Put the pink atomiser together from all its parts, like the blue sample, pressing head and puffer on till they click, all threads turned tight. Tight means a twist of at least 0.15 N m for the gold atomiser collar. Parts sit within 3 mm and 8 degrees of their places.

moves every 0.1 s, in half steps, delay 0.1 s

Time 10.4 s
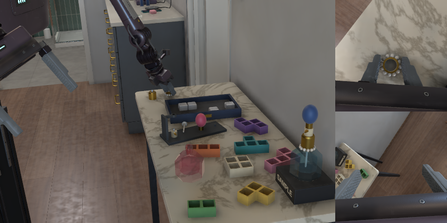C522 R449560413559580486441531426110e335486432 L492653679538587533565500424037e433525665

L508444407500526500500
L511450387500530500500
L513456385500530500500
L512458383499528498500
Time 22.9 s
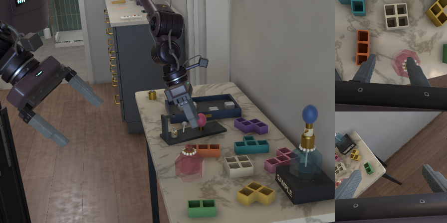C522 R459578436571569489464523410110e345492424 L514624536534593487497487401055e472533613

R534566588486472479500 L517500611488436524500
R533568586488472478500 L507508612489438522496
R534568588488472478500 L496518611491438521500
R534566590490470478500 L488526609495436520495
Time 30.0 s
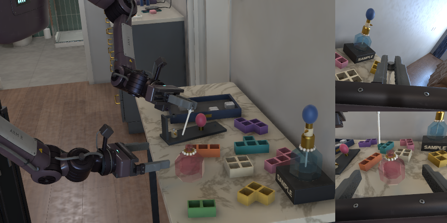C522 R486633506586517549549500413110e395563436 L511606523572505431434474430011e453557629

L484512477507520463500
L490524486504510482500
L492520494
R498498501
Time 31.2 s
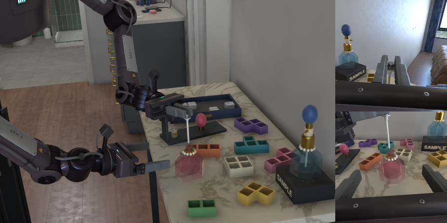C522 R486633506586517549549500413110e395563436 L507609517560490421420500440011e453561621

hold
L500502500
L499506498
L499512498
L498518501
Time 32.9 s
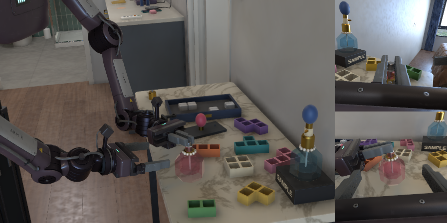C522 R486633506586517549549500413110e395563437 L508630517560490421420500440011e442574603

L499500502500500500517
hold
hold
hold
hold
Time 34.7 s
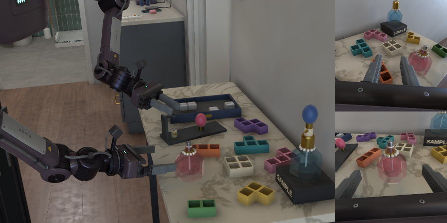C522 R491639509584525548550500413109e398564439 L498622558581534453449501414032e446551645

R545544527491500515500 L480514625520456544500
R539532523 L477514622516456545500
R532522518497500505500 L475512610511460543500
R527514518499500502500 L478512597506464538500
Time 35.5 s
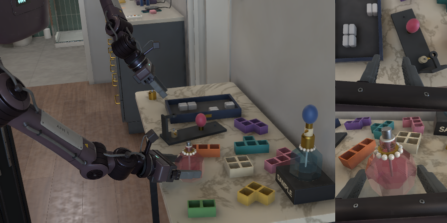C522 R508651519581534547550500413092e411570455 L489628607556583502506498400039e429525667

R502500501 L471518615479458530504
L472520613481458528500
L474520612482460527500
L472520613485462529500
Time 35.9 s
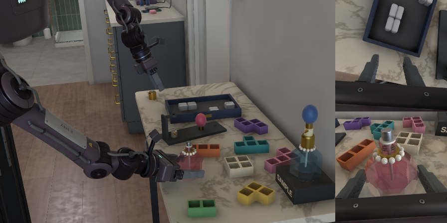C522 R510651520581534547550500413092e412571458 L483633633536593503539488409043e420515671

L472520613487462528504
L472520613491460527500
L473520611493460527500
L475520602495462526500
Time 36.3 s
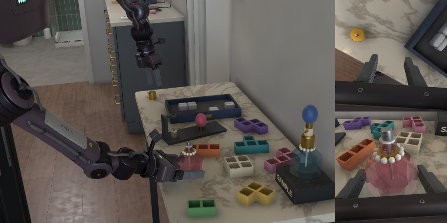C522 R510652520581535547550500413092e412571458 L477638659514599501566491426047e418512672

L477524587498466523500
L486532556500478515500
L492534525
L496520507
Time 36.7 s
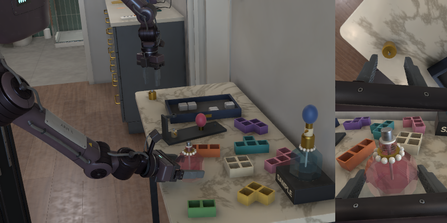C522 R510652520581535547550500413092e412571458 L473644675500600500581500441047e423517670

hold
L498498499
hold
hold
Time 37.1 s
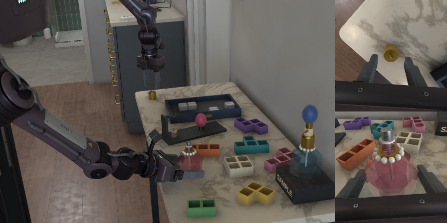C522 R510652520581534547550500413092e412571458 L473646675500600500581500441047e424519670

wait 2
L497496497
R497498497
hold
L499498498
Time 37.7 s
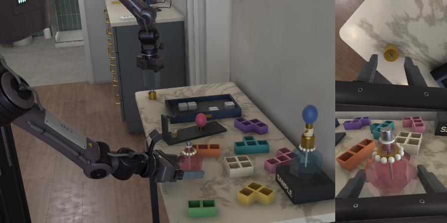C522 R510652520581534547550500413092e412571458 L473646675500600500581500441047e424519670

R498498501500500500473
L497514497
L497536497
L496548499e533532485
L498546499
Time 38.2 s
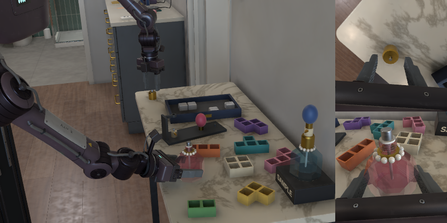C522 R510652520581535547550500413076e412571457 L473650675500600500581500441047e426522669

L500528500
L494512500
hold
hold
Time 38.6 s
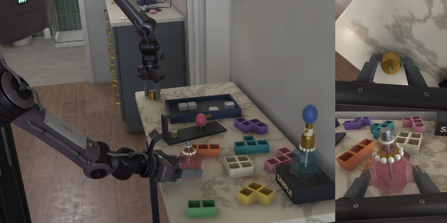C522 R510652520581535547550500413076e412571457 L473657675500600500581500441047e430526667

L499496498500500500475
hold
L498498499
hold
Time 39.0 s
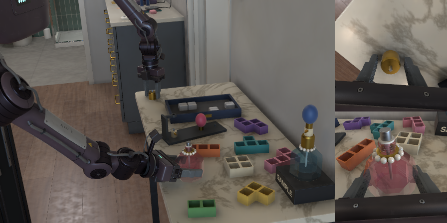C522 R510652520581535547550500413076e412571457 L473657675500600500581500441047e430526667

hold
hold
hold
hold
L500466492500498500500
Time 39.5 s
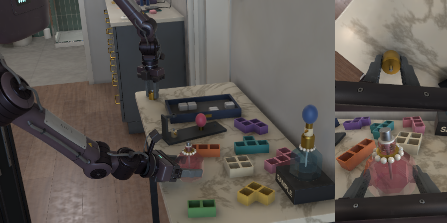C522 R510652520581535547550500413076e412571457 L473657675500600500581500441032e430526667

L504438476500496500500
L512432443500484500500
L517442409500472500500
L521450393500468500500
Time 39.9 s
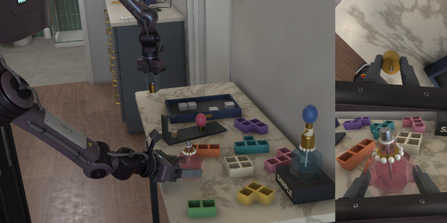C522 R510652520581535547550500413076e412571458 L475646666500600500586500449032e426520669

L522454387500468500500
L522456387501468502500
L522456387499466502500
L522456387498466501500
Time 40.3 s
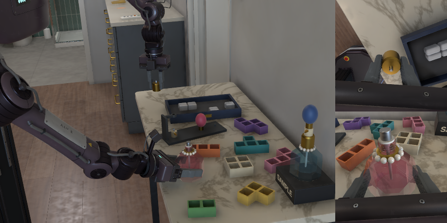C522 R510652520581535547550500413076e412571458 L480636641500600500596500471032e427519669

L522458387500468500500
L523462384500468500500
L523466384500466500500e565526458
L523468384500466500500e570524450
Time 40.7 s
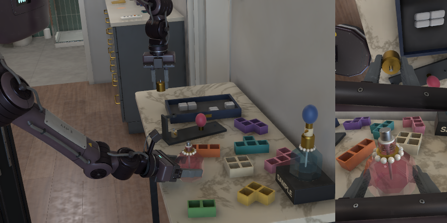C522 R510652520581535547550500413076e412571457 L486627616500600500600500496032e436524664

L523472382500468500500e573526439
L523478382500466500500e574528429
L524480380500466500500e578510419
L522484378500466500500e581490408
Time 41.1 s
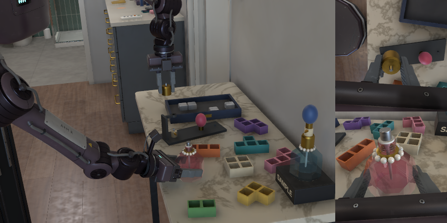C522 R510652520581535547550500413076e412571457 L491622590500600500598500522032e452529651

L522488380500468500500e579472398
L523494382500468500500e566482391
L524496382500466500500e549502390
L522500380500466500500e540500384
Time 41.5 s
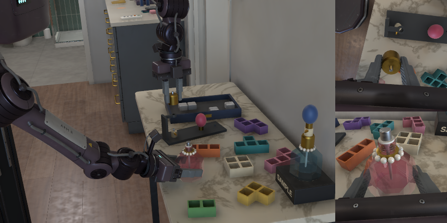C522 R510652520581535547550500413076e412571457 L497620564499600500589500546032e468526630

L522500380499468498500e530496380
L524500382499468498500e519504375
L523502382499468498500
L522504387499468498500
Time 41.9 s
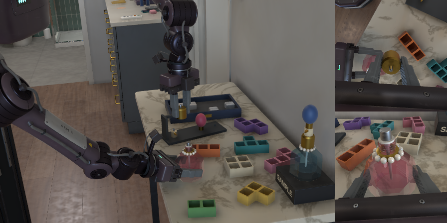C522 R510652520581535547550500413076e412571457 L503621537500600500575500567032e475526604

L518510398499472498500
L511522431498482499500
L504532468498492499500
L503524495
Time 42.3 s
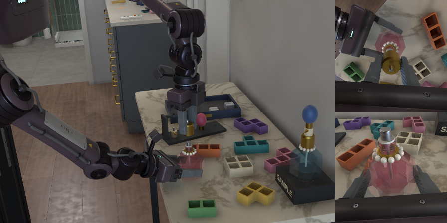C522 R510651520581534547550500413076e412571457 L507624518500600500562500579032e472530579

hold
L499498504500500500500
L497498503
hold
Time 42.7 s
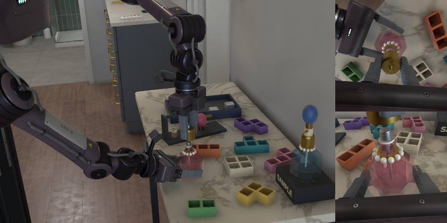C522 R510652520581535547550500413076e412571457 L507627518500600500561500579032e471531577

hold
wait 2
L495498505
hold
hold
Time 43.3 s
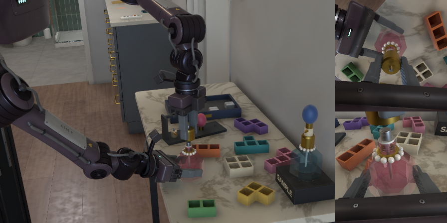C522 R510652520581535547550500413076e412571457 L507627518500600500561500579032e471531577

hold
L496504501
L496510499
L498514501
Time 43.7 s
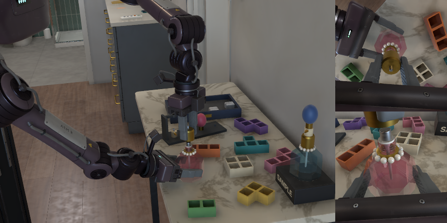C522 R510652520581535547550500413076e412571457 L507628518500600500561500579032e471532577

L498516501
L496516501
L497514503
L499514502
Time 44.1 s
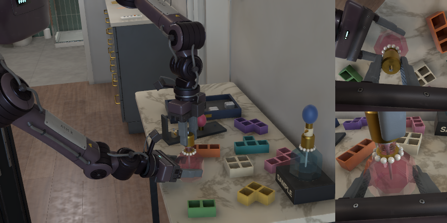C522 R510652520581535547550500413076e412571457 L507631518500600500561500579032e469534575

L499512502
L497506503
R498500501
hold
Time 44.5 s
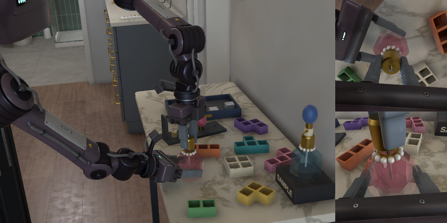C522 R510651520581534547550500413076e412571458 L507633518500600500561500579032e469535574

hold
L497502503500544500500
L497502503500588500500
L497502503500604500500e501480487
L497502503500606500500
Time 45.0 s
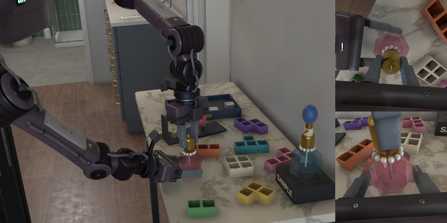C522 R510651520581534547550500413076e412571458 L507634518500600500583500555032e469534573

L497502503500606500500
L497502503500604500500
L499502502500604500500
L497502503500606500500
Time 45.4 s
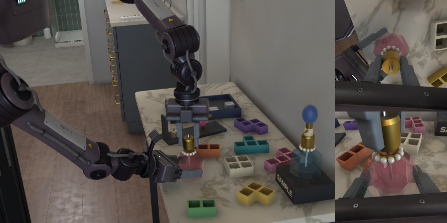C522 R510651520581534547550500413076e412571458 L507634518500600500598500479032e470529572

L499502504499606498500
L499502504499606498500e500496494
L499502504499606498500e499504496
L499502504499604498500e499504496
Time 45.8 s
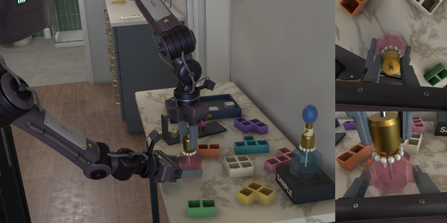C522 R510651520581534547550500413076e412571458 L507634518500600500553500415032e470525571

L499502504500604500500e496504493
L499502504500606500500e495504497
L499502504499606498500e499508498
L499502504500606500500e495506497
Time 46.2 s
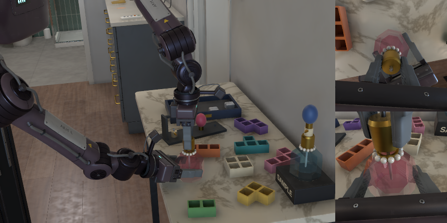C522 R510651520581534547550500413076e412571458 L507634518500600500476500403032e470525570

L499500502500606500500e495506497
L499500502500604500500e495506497
L499500502500604500500
L499500502500606500500e495502495
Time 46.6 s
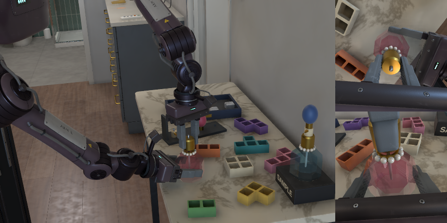C522 R510651520581534547550500413076e412571457 L507634518500600500414500450032e470525570

L499500502500606500500e495510497
L499500504500604500500e496508499
L497500503500604500500e497504497
L499500502500596500500
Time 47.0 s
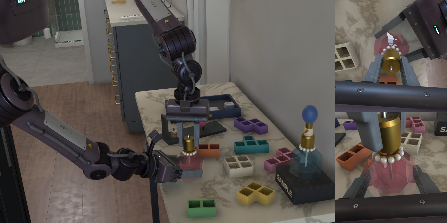C522 R510651520581534547550500413076e412571458 L507634518500600500404500527032e470525570

L497500503500560500500
L497500503500522500500
hold
hold
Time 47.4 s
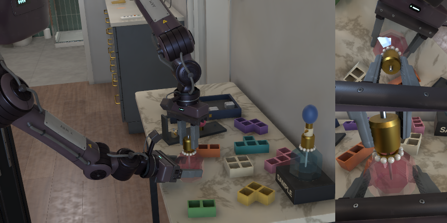C522 R510651520581534547550500413076e412571457 L507634518500600500427500568032e470524570

L497500505500498500511
hold
hold
L497500503500500500500
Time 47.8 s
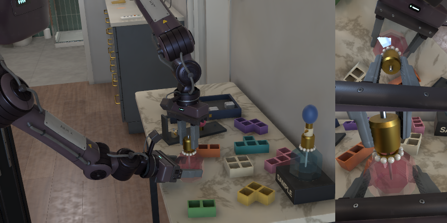C522 R510651520581534547550500413076e412571457 L507634518500600500426500568034e470524570

hold
hold
L499498502500492500500
L499498502500456500500
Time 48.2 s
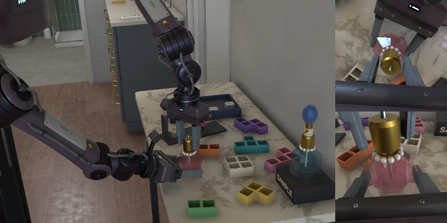C522 R510651519581534547550500413076e412571457 L507634518500600500426500567043e470524570

L499498502500416500500
L499498504500398500500
L497498503500396500500
L497498503499396498500
